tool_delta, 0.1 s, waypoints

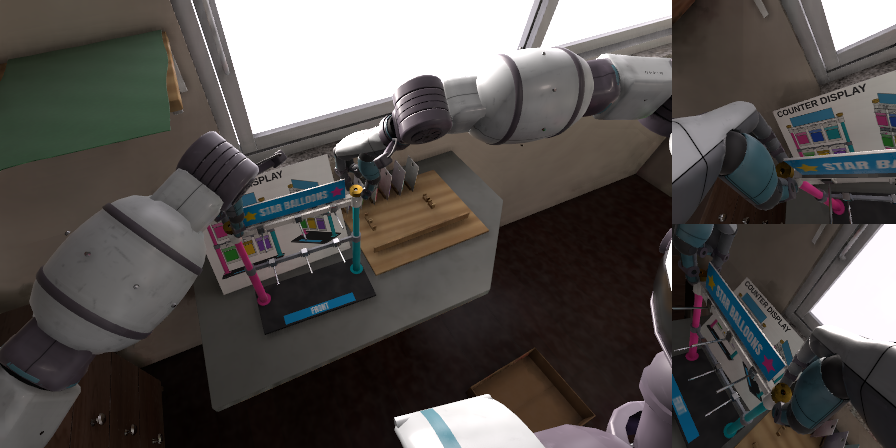R 20 527 539, 0 100 -1, -75 1 66, 10, tips 20 36 153, 23 79 154, 9 54 90. L -246 524 444, 0 100 -1, 72 0 -69, 11, tips 23 -35 153, 23 -78 154, 9 -54 89. Base. Camera 865, -4 77 64, 100 5 0

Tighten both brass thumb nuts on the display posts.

R501500499500499565490t503515496i502488497m500500495 L498498501501501565489t501485496i502512497m500500495 B500500501
